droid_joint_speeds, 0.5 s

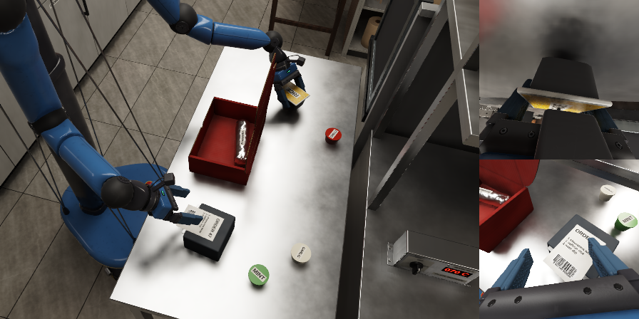R joints 30 -11 108 44 -73 103, 479 -269 116, 65 40 -64, 63 -76 17, 94. L joints 19 27 54 35 -57 117, 681 309 51, 55 -32 -77, 50 86 0, 86. Torso joints 815. Base. Camera 696 -756 1067, -11 58 -81, 96 26 6

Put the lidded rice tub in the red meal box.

[0.00, 0.01, -0.01, 0.00, 0.00, 0.00, 0.00, 0.21, -0.46, 0.98, 0.08, -0.82, -0.27, 0.14, 0.000, 0.000, 0.000, 0.000]
